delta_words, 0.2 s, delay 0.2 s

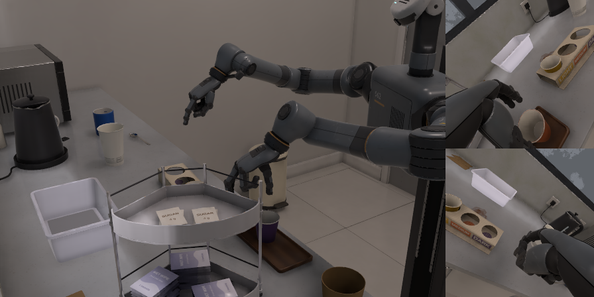R -77 527 1486, -1 100 -1, -94 -1 -34, 0, tips 36 77 94, 30 110 120, 6 40 64, -13 38 59. L 57 582 1079, 0 100 0, 99 0 17, 80, tips 17 2 124, 28 -95 125, 6 -95 125, -13 -40 66. Base. Camera 688, -1 39 92, 100 2 0

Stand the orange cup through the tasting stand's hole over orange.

R right 1t500500500i500500500m500500500r500500501 L left 1 down 3 away 1 close 7t500495500i500504500m500505500r500500500 B500500500
